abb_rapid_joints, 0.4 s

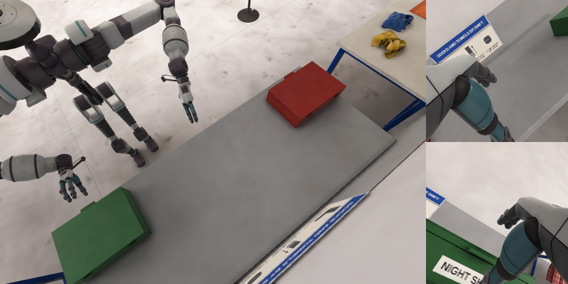R joints 78 72 -117 130 -73 -87 125, 550 -291 952, 93 1 -38, 38 0 93, 119, tips 21 -14 151, 30 128 154, 6 131 154. L joints 126 108 -118 133 58 -31 24, 526 443 1021, 29 -7 -95, -92 25 -30, 119, tips 21 14 152, 30 -128 154, 6 -129 155. Torso joints 498. Base. Camera 1168 234 1988, -38 19 -90, 58 81 -7
T_ROB_R: MoveAbsJ [77.6,71.8,-117.2,129.6,-72.6,-87.3,124.9], vmax, fine, tool0;
T_ROB_R: g_MoveTo 119.0;
T_ROB_R: Set_thumb [21.4,-13.8,151.4];
T_ROB_R: Set_index [29.9,128.2,154.1];
T_ROB_R: Set_middle [5.6,130.6,154.3];
T_ROB_L: MoveAbsJ [126.1,107.5,-118.2,132.8,57.8,-30.9,23.7], vmax, fine, tool0;
T_ROB_L: g_MoveTo 119.0;
T_ROB_L: Set_thumb [20.9,13.6,151.9];
T_ROB_L: Set_index [29.9,-127.5,154.3];
T_ROB_L: Set_middle [5.5,-129.5,154.9];
Set_torso [498.0];
Set_base [0.0,0.0,0.0];

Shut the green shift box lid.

T_ROB_R: MoveAbsJ [77.7,71.5,-117.1,129.3,-72.0,-87.0,125.0], vmax, fine, tool0;
T_ROB_R: Set_thumb [21.5,-14.0,151.4];
T_ROB_R: Set_index [29.9,129.5,153.6];
T_ROB_R: Set_middle [5.7,130.7,154.1];
T_ROB_L: MoveAbsJ [126.2,106.9,-118.5,132.3,57.5,-30.8,24.2], vmax, fine, tool0;
T_ROB_L: Set_thumb [21.0,13.7,151.9];
T_ROB_L: Set_index [29.9,-129.2,154.0];
T_ROB_L: Set_middle [5.6,-129.7,154.9];
Set_base [-89.9,0.0,0.0];
